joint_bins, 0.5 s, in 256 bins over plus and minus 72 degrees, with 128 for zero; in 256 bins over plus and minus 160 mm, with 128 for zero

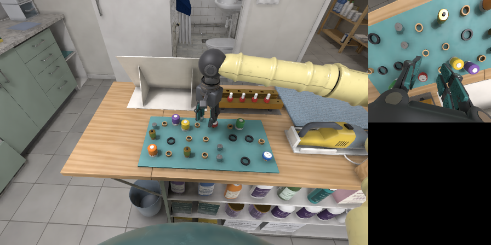R joints 93 45 91 118 -87 -92 114, 638 -113 122, 1 -1 -100, 64 77 0, 46. Torso joints 649. Base. Camera 131 -4 619, 70 -3 -72, -4 -100 0

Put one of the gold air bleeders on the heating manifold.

125 120 127 141 125 130 94 106 128 128 128 128
